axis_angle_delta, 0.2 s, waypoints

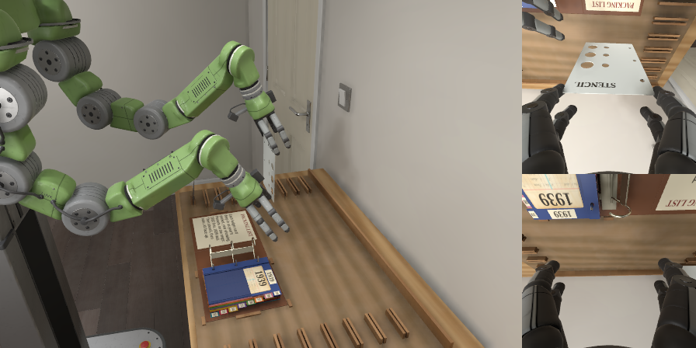R 603 -183 166, 58 4 -81, -6 100 0, 126, tips 19 -78 144, 18 78 144, -18 78 144, -18 -78 144. L 657 4 304, 41 3 -91, -6 100 1, 121, tips 18 69 146, 18 -68 146, -18 -59 148, -18 58 148. Base. Camera 427 -989 719, 16 87 -46, 98 -19 -1

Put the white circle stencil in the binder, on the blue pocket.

right position: 1.8 2.6 0.9; rotation: 0.05 -1.00 0.00 10.1; thumb: 0.0 0.0 -0.1; index: 0.0 0.0 0.0; middle: 0.0 0.0 0.0; ring: 0.0 0.0 0.0
left position: 3.5 -0.2 0.7; rotation: -0.40 -0.90 -0.18 0.8; gripper: 10.6; thumb: 0.0 -0.5 0.1; index: 0.0 0.7 0.2; middle: 0.0 0.0 0.0; ring: 0.0 0.0 0.0
base: 0.0 0.0 0.0
